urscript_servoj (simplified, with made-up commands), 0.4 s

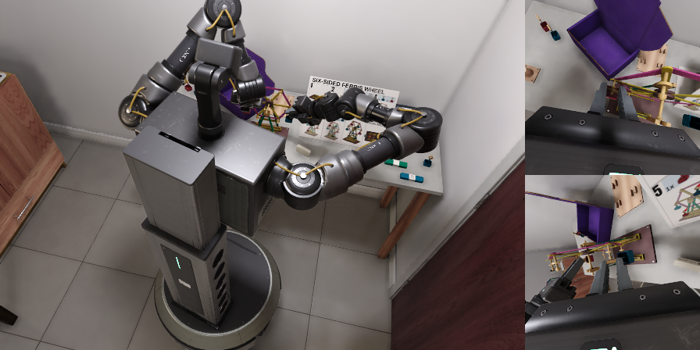R joints 101 40 -108 123 -27 -4 -16, 486 -51 167, 18 73 -66, 19 -68 -71, 14. L joints 129 -12 -125 132 -71 -6 65, 455 120 163, 54 30 -78, 37 -92 -10, 20. Torso joints 562. Base. Camera -501 -404 1174, 54 25 -80, 47 -88 5
right: servoj([1.7681, 0.6949, -1.8905, 2.1503, -0.4761, -0.0675, -0.2732])
right: rq_move(222)
left: servoj([2.2577, -0.2172, -2.1745, 2.3082, -1.2413, -0.1064, 1.1269])
left: rq_move(208)
set_torso([0.562])
set_base([0.000, 0.000, 0.0000])

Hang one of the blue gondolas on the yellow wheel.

right: servoj([1.7580, 0.6791, -1.8871, 2.1115, -0.4743, -0.0498, -0.2866])
right: rq_move(228)
left: rq_move(213)
set_base([0.000, 0.000, -0.0002])
